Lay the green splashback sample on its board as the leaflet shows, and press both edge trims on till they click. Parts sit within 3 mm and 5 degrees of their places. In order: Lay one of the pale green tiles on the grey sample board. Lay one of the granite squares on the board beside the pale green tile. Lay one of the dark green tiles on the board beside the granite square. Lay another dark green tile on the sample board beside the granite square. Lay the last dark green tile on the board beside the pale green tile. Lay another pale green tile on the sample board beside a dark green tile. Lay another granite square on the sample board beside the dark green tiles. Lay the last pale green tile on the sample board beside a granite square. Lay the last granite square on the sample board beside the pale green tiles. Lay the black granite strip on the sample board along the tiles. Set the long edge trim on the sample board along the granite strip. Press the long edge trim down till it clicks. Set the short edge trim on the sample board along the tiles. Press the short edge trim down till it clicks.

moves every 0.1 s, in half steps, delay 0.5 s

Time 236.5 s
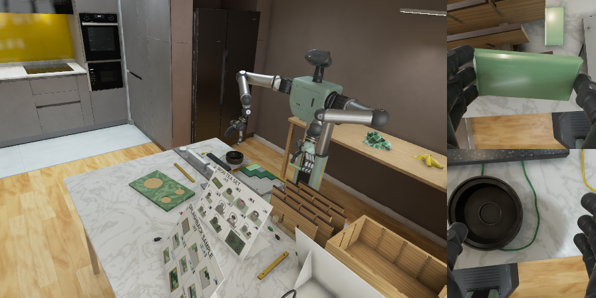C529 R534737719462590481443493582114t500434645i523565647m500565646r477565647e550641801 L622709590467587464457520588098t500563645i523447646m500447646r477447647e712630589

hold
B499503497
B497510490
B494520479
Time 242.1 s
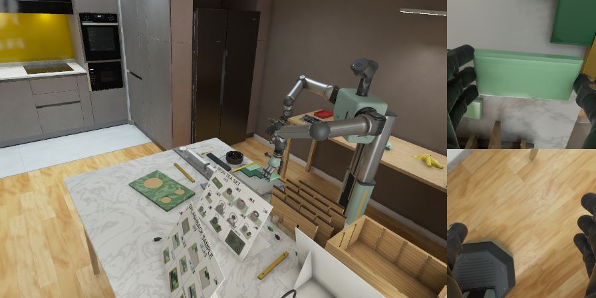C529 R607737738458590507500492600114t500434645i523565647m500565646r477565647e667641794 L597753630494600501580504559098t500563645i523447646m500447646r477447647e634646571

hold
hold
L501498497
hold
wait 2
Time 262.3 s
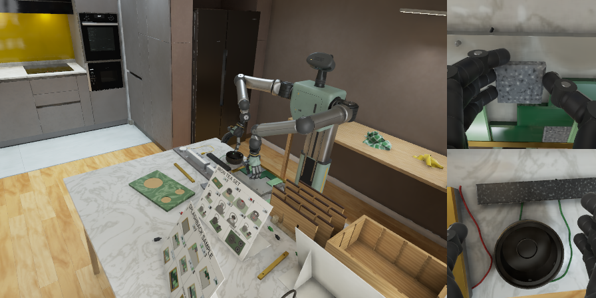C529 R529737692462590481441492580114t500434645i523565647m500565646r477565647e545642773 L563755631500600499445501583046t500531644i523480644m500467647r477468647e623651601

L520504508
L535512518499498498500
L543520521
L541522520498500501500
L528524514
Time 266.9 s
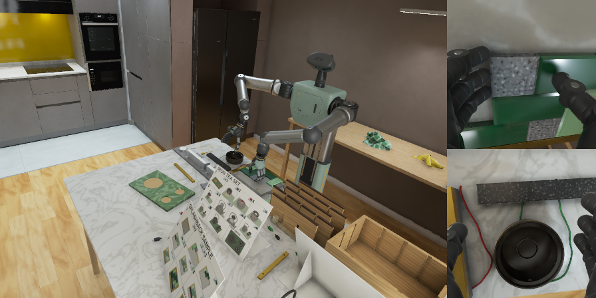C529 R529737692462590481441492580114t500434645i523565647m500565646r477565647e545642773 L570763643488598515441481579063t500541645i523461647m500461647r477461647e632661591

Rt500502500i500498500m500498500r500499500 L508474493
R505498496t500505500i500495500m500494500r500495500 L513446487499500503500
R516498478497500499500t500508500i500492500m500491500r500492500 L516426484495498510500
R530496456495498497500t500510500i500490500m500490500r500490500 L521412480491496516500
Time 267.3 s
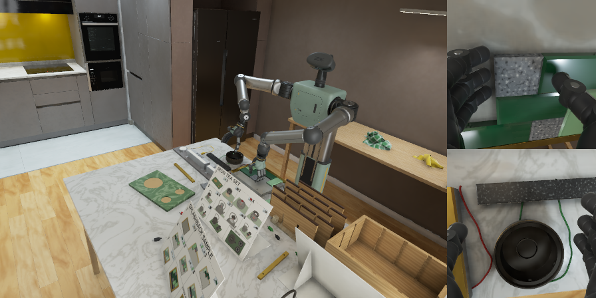C529 R529737692462590481441492580114t500434645i523565647m500565646r477565647e545642773 L571763642488598515441481579062t500541645i523461647m500461647r477461647e633661590

R541496435494498496500t500508500i500489500m500489500r500489500 L524404477486496522500
R551496419492498494500t500507500i500489500m500489500r500489500 L525400475484496527500
R553496413491498492500t500506500i500489500m500489500r500489500e479496414 L533406466483494525500e540440468
R555498412491498492500t500507500i500489500m500489500r500489500 L542414454484494520500e548438467
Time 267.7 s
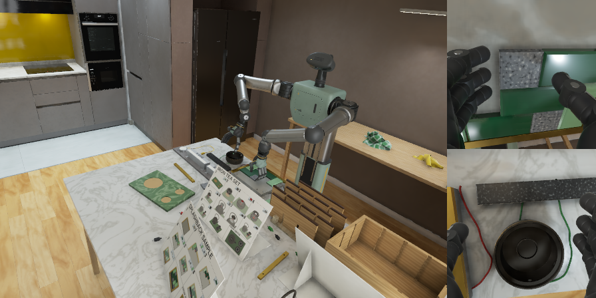C529 R529737692462590481441492580110t500436645i523563647m500563647r477563647e545642772 L572757641488598515442481579062t500541645i523461647m500461647r477461647e635657587

R553498414489496493500t500508500i500489500m500489500r500488500 L550430443486494515500
R553498414491496492500t500509500i500488500m500488500r500488500 L559444431486492509500
R553500414493498492500t500509500i500488500m500488500r500488500 L563458424487492504500
R553502413494498489500t500509500i500488500m500488500r500488500 L564468421490492501500
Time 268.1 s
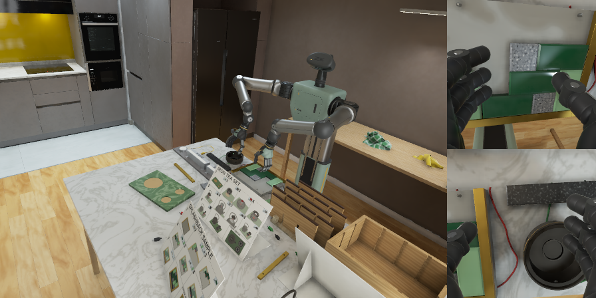C529 R536736679465591476440497580087t500445645i523550647m500550646r477550647e541642760 L576737636471596505442479579062t500541645i523461647m500461647r477461647e642645578

R552506415496496489500t500509500i500488500m500488500r500488500 L566478421491490497500
R551506413496496487500t500510500i500488500m500488500r500488500e510510418 L567482418490490495500e580470475
R553510414497498484500t500511500i500489500m500490500r500495500 L565486419492492494500e585464482
R552512415499498484500t500512500i500495500m500495500r500495500 L566488421492492494500e591480482
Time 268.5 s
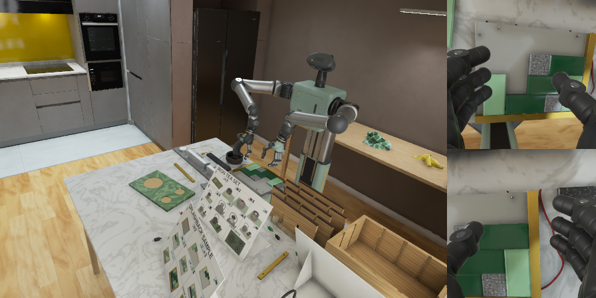C529 R548736659471591470438506578066t500453645i523537647m500536646r477536647e538642742 L586721623460591493441480578062t500541645i523461647m500461647r477461647e655634570

R550516416501496483500t500513500i500496500m500497500r500496500 L568488420492492494500e590500486
R549516414502496480500t500513500 L567488418492492494500e594510490
R550518416504496480500t500503499i500497500m500498500 L565490419492492494500e591512495
R550522416505496477500t500507497i500495498m500495498r500495498 L565490419492490494500e587512500
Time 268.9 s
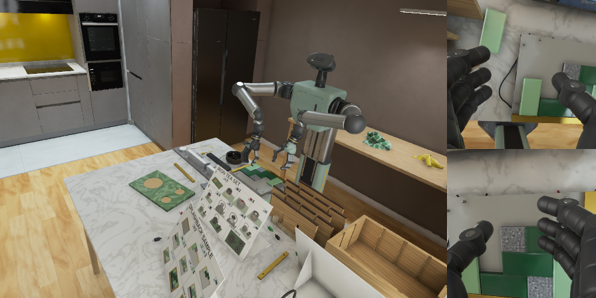C529 R559738640479592466438514577042t500463645i523522647m500522647r477522647e540644724 L600716604461590483436486575062t500541645i523461647m500461647r477461647e673629564

R548522416503496478500t500503500i500501500m500499500r500499500 L564492421492490494500
R546522419503496478500t500504500i500499500m500499500r500498500 L564494421491492492500
R543518426504498480500t500509497i500497499m500497499r500496499 L560500429492492494500
R538514437503498484500t500500501i500501500m500501500r500501500 L553504438494492496500
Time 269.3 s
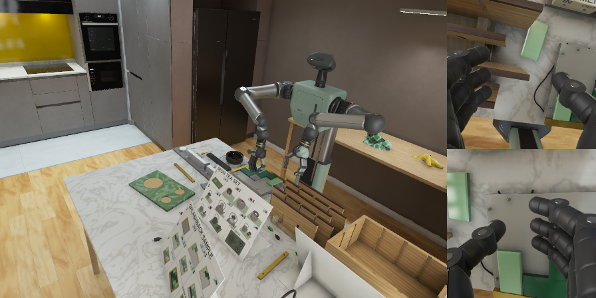C529 R570741620493594467439522576022t500476645i523516647m500516647r477517647e545648707 L614713586465591475431493572062t500541645i523461647m500461647r477461647e694627561

R528510452502498489500t500500501 L539508453494494496500
R518508471501498491500i500503501m500503501 L524508471
R507504489 L511504490
hold
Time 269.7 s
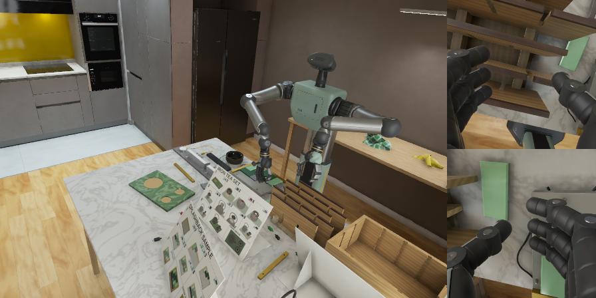C529 R581747601510595470441530575015t500481645i523514646m500514646r477514646e554654690 L629712567471590468426500567062t500541645i523461647m500461647r477461647e714631561

hold
hold
R503498501
hold
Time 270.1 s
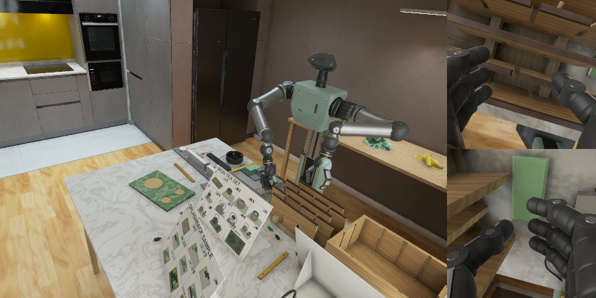C529 R588750589520594473443533575014t500483645i523515646m500515646r477515646e564658679 L638714555475590464423505564062t500541645i523461647m500461647r477461647e724635564

hold
L499498504
L497498505499500498500
hold
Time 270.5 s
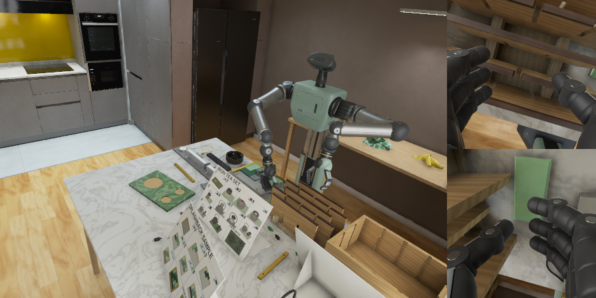C529 R588750589521594473443534575015t500483645i523515647m500515646r477515646e564658679 L638714555475590464423505564062t500541645i523461647m500461647r477461647e725636564

hold
hold
R512514498
R521530493
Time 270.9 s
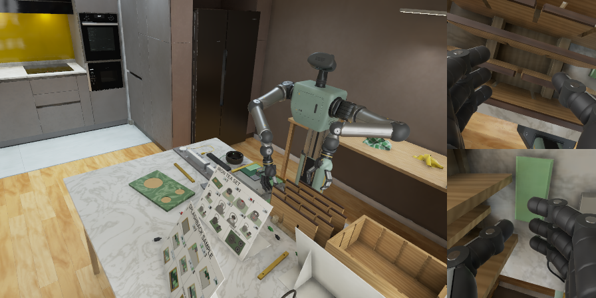C529 R588750589520594473443534575015t500483645i523515647m500515646r477515646e564658679 L638714555475590464423505564062t500541645i523461647m500461647r477461647e725636564

R525538492
R522538490
R517534494
R510528499
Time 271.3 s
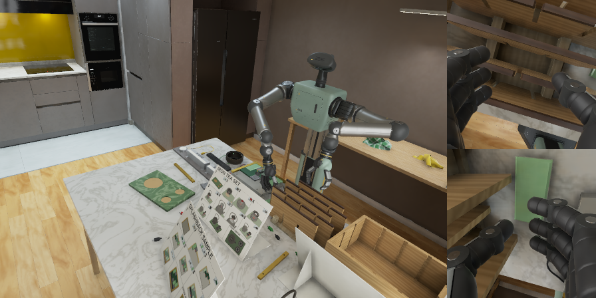C529 R588750589521594473443534575015t500483645i523515647m500515646r477515646e564658679 L638714555476590463423506564062t500541645i523461647m500461647r477461647e724635563

R503524501500502500500
R503520501
R503516501
R503514503
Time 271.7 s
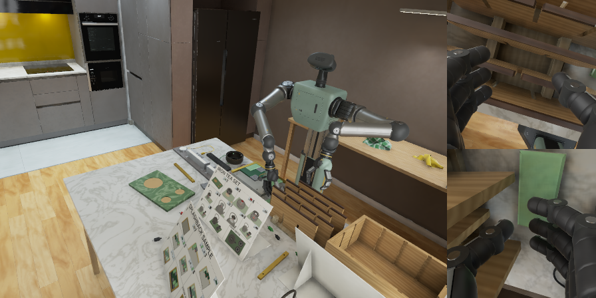C529 R592757587521594473443534575015t500483645i523515647m500515646r477515646e570663675 L638714555476590463423506564062t500541645i523461647m500461647r477461647e724635563

hold
hold
hold
hold
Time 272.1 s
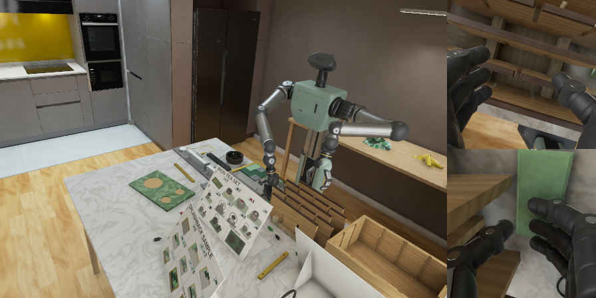C529 R594764586521594473443534575015t500483645i523515647m500515646r477515646e573666674 L638714555476590463423506564062t500541645i523461647m500461647r477461647e724635563

hold
R499498503
hold
R499498504
hold
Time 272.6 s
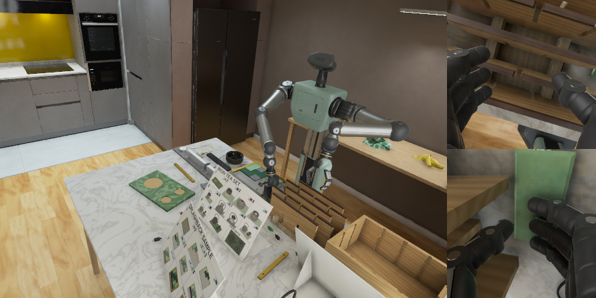C529 R594766585520594473443534575015t500483645i523515647m500515646r477515646e574667673 L638714555476590463423506564062t500541645i523461647m500461647r477461647e724635563

hold
hold
R501502504
R501506504
R501508504
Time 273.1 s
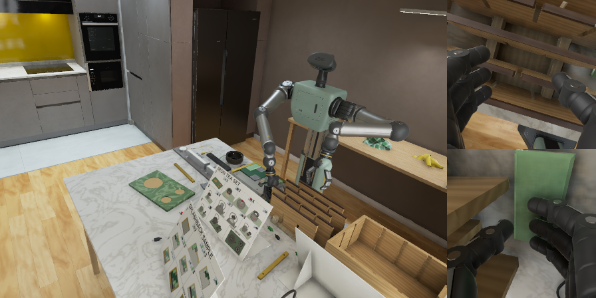C529 R594766585520594473443534575015t500483645i523515647m500515646r477515646e574667673 L638714555476590463423506564062t500541645i523461647m500461647r477461647e724635563

R501508504
R501508504
Ri500503501m500502501r500502501
R500506506
R497508509m500503502r500503502 L501498502
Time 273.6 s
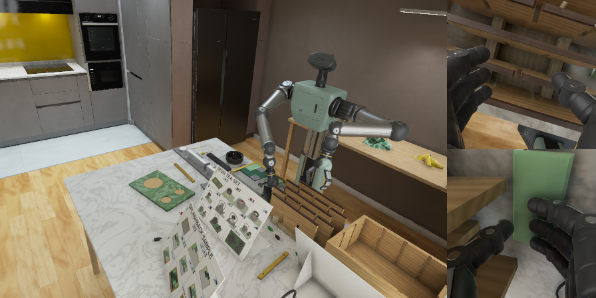C529 R594767586520594473443534575015t500483645i523515646m500515646r477515646e574668673 L638714555476590463423506564062t500541645i523461647m500461647r477461647e724635563

R494508515i500504502m500504502r500504502
R494506519i500505502
R492506520i500507503m500506503r500506503
R490508520m500507503r500507503
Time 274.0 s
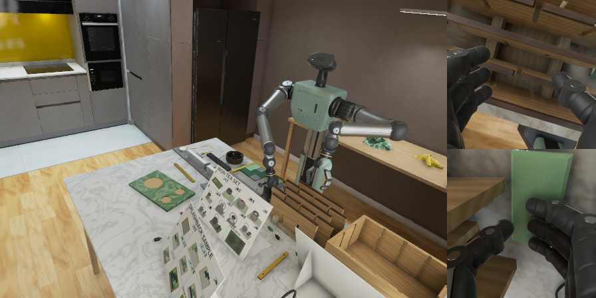C529 R594767586520594473443534575013t500483645i523513646m500514646r477514646e574668673 L638714555476590463423506564062t500541645i523461647m500461647r477461647e724635563

R490508520i500508503m500508503r500508503
R490508520
R492510520i500509503m500509503r500509503
R492510520m500509503r500510503
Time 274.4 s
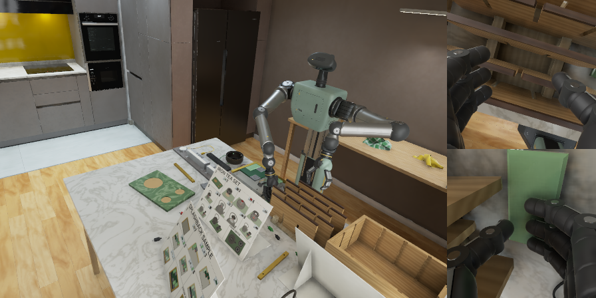C529 R593767587520594473443534575012t500483645i523512645m500512645r477512645e572668675 L638714555476590463423505564062t500541645i523461647m500461647r477461647e724635563

R490510520i500510503m500510503
R490508520m500511503r500511503
R490508520i500511503r500499499
R492506515i500509502m500499499r500495498
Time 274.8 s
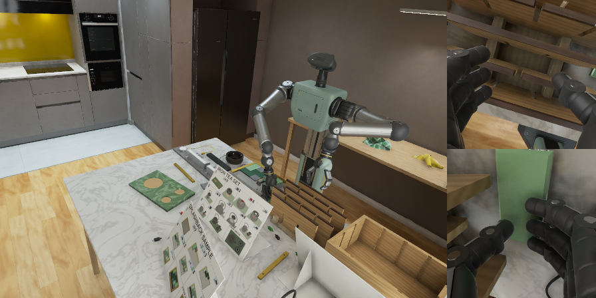C529 R592767590521594472443534575012t500483645i523513646m500512646r477512646e569668677 L638714555476590463423506564062t500541645i523461647m500461647r477461647e724635563

Ri500497499m500496498r500495498
R497502509500500500500i500497499m500496498
Ri500498499m500497499
Ri500499499
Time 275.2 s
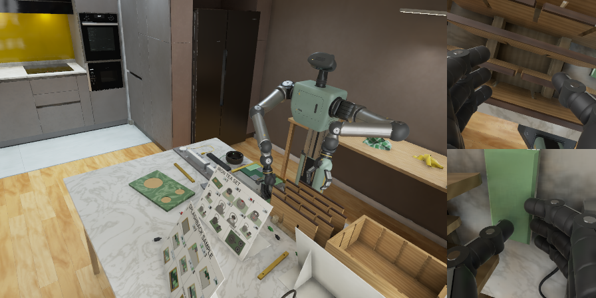C529 R590768592520594473443534575018t500483645i523514646m500519648r477521649e567668679 L638714555476590463423505564062t500541645i523461647m500461647r477461647e724635563

R500496506t500498500i500501500m500501500r500502500
R497476509t500495500i500506500m500506500r500507500
R493456511t500491500i500511500m500512500r500512500
R491442516499508498500t500489500i500512500m500513500r500513500
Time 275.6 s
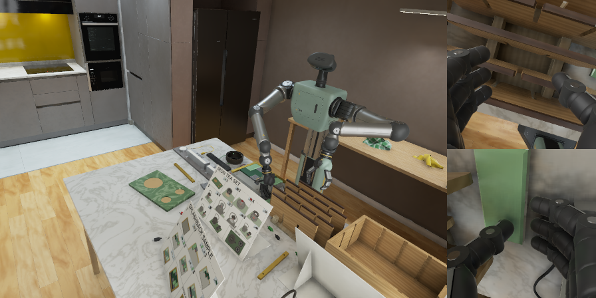C529 R589768594520594473443534575016t500483645i523517647m500516647r477516646e566668680 L638714555476590464423505564062t500541645i523461647m500461647r477461647e724635563

R488442521503516495500t500488500i500511500m500512500r500511500
R487462523504524492500t500488500i500511500m500511500r500510500
R487484523504530492500t500488500i500511500m500511500r500510500
R487496523504532492500t500488500i500511500m500511500r500511500
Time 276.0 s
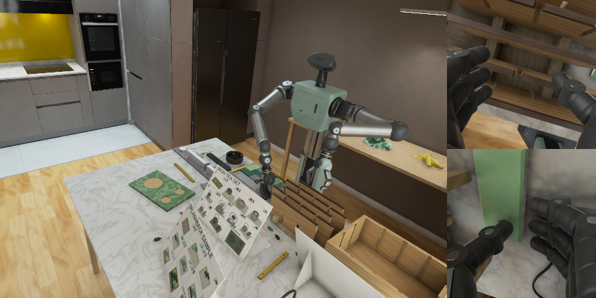C529 R589768594521594473443534575015t500482645i523516646m500515646r477515646e565667681 L638714555476590463423506564062t500541645i523461647m500461647r477461647e724635563

R487496523506532492500t500487500i500511500m500511500r500512500
R487496525506534492500t500487500i500512500m500511500r500512500
R487496525506534492500t500487500i500512500m500512500r500512500
R489496525506532492500t500487500i500512500m500512500r500511500
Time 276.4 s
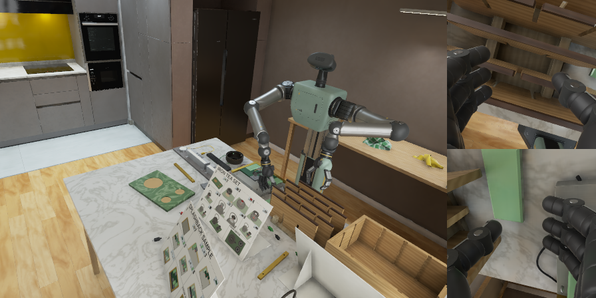C529 R586756598520594472453534581044t500469645i523531646m500531646r477531646e558662687 L638714555476590463423506564062t500541645i523461647m500461647r477461647e724635563

R487496525504534494500t500488500i500511500m500512500r500511500
R489496525504534492500t500488499i500511500m500511500r500511500
R487496525506534492500t500488499i500511500m500511500r500511500
R485496524506532492500t500490500i500509500m500508500r500509500
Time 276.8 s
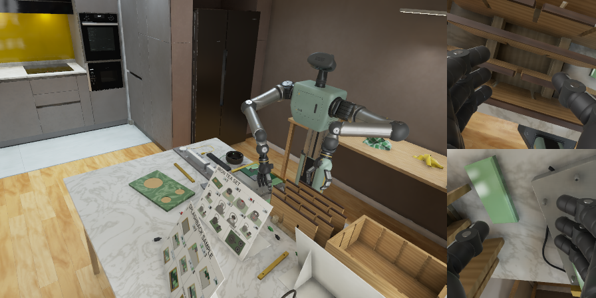C529 R583755603519594471477533591071t500455645i523544647m500544646r477545646e555665693 L638714555476590464423506564062t500541645i523461647m500461647r477461647e724635563

R489498523504532492500t500493500i500505500r500505500
R487496523504534494500t500497500
R487496525506534494500
R487496523506534492500
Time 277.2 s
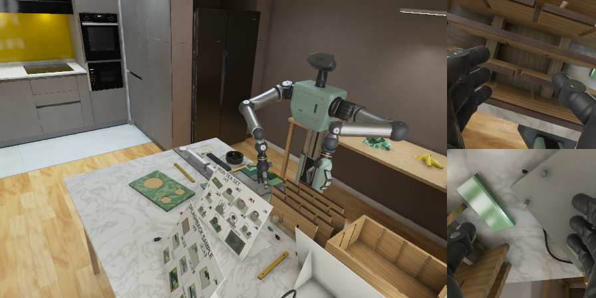C529 R581755608517594470503530595100t500441645i523558647m500559647r477558647e552667699 L638714555476590463423506564062t500541645i523461647m500461647r477461647e724636563

R489496523506532492500
R487496525504532492500
R487496523504534492500
R487496523506534492500
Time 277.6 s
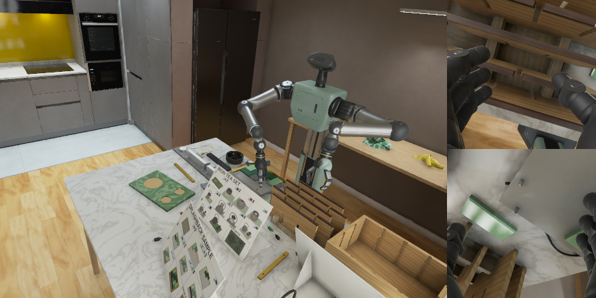C529 R578754612514594469529526592117t500432645i523567647m500567647r477567647e550669704 L638714555476590463423506564062t500541645i523461647m500461647r477461647e724636563

R487496523506532492500
R487496525504532492500
R487496525504532494500
R488496521504530494500
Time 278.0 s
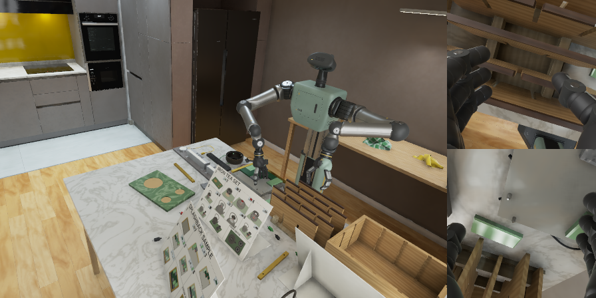C529 R575754617512595470553520582118t500431645i523567647m500567647r477567647e548671709 L638714555476590464423505564062t500541645i523461647m500461647r477461647e724636563

R489496518504526494500
R492498515504520494500
R498498511503514497500
hold
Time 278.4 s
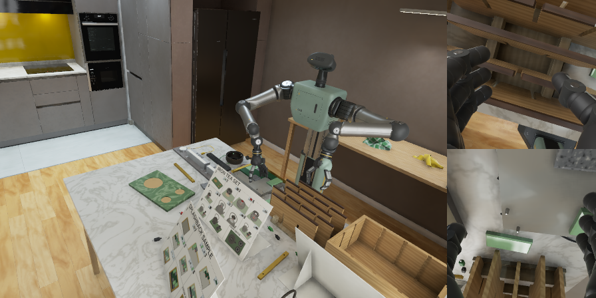C529 R572753622510595470573513567118t500431645i523567647m500567647r477567647e547672714 L638714555476590464423506564062t500541645i523461647m500461647r477461647e724636564

hold
hold
hold
B500501500
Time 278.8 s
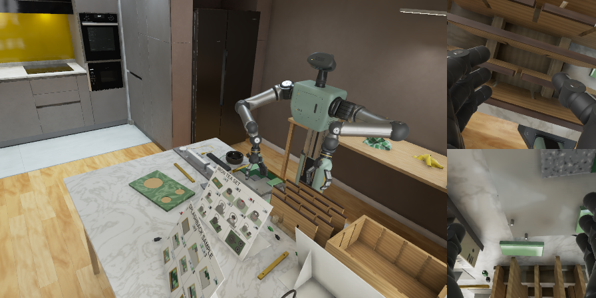C529 R569753625509596472586507551118t500431645i523567647m500567647r477567647e547673716 L638714555476590463423506564062t500541645i523461647m500461647r477461647e724636564

B501508500
B504521499
B507536499
R506500492500500500500 B508546499
B508549499
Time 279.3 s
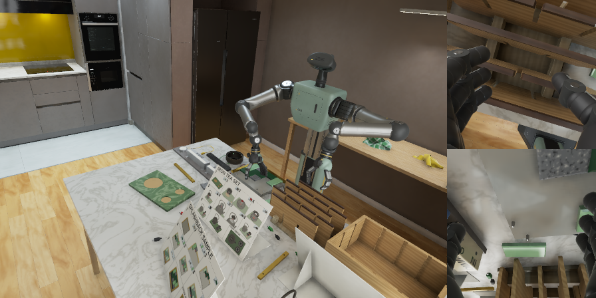C529 R569753626508596472587507549118t500431645i523567647m500567647r477567647e547673717 L638714555476590463423506564062t500541645i523461647m500461647r477461647e724636564

B508546499
B507539500
B505527500
B502512499
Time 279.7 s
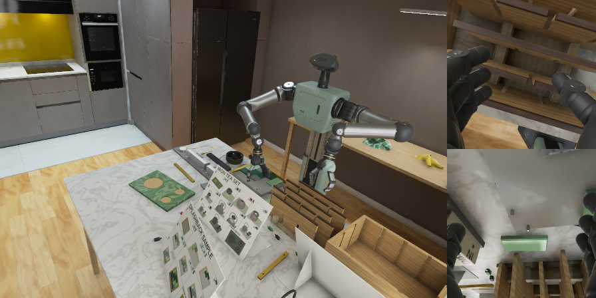C529 R573753618509595471587507549118t500431645i523567647m500567647r477567647e551673709 L642713547476590463424506564062t500541645i523461647m500461647r477461647e728636556

hold
hold
hold
hold
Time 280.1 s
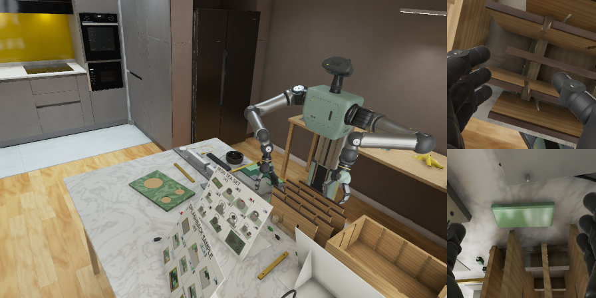C529 R584753598508596472587507549118t500431645i523567647m500567647r477567647e560673692 L652715527476590464424505564062t500541645i523461647m500461647r477461647e737636538

hold
hold
hold
hold
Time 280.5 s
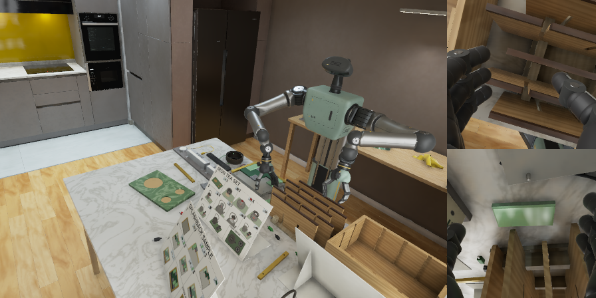C529 R583753599509595471587507548118t500431645i523567647m500567647r477567647e561673690 L651714528476590463424506565062t500541645i523461647m500461647r477461647e738635535

hold
R504510492507498502500
R508522480514494504500
R509528472518494504500
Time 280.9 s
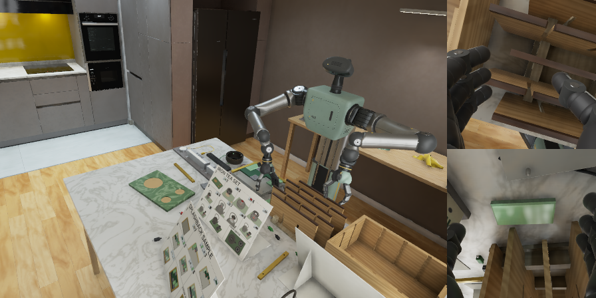C529 R584753598508596472587507548118t500431645i523567647m500567647r477567647e561673689 L652715526476590464424505564062t500541645i523461647m500461647r477461647e739636535

R507532472520494504500
R511534475520492504500e540488417
R509534478516494503500e539482421
R506530485509496503500
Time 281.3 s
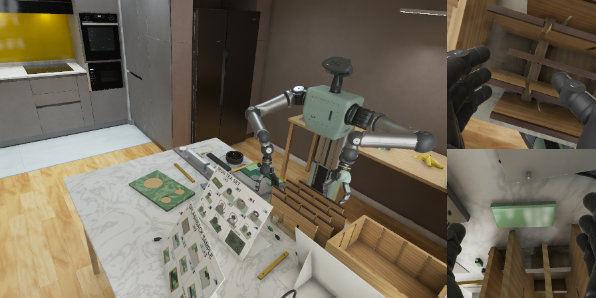C529 R584755597508596475587506550118t500431645i523567647m500567647r477567647e562673687 L652714527476590463424506565062t500541645i523461647m500461647r477461647e738636535

R504526492505498503500
R505524496
R504520499
R503510501
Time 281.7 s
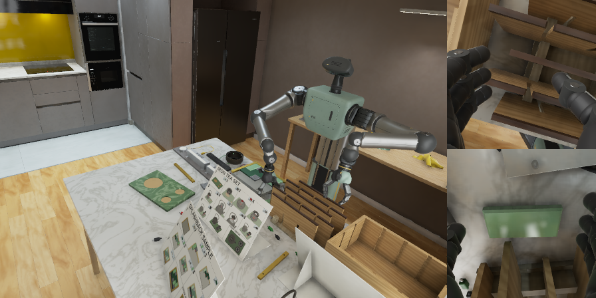C529 R586762591507599490584500555118t500431645i523567647m500567647r477567647e569672670 L652714527476590464424506564062t500541645i523461647m500461647r477461647e738636535

hold
hold
hold
hold
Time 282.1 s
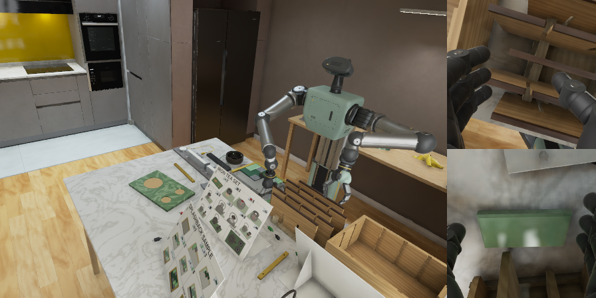C529 R587768589506600494583498556118t500431645i523567647m500567647r477567647e575672662 L652714527476590464424506565062t500541645i523461647m500461647r477461647e738636535

R501498502
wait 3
R501502504
R501504502
R501506502
R503506501
R501506504
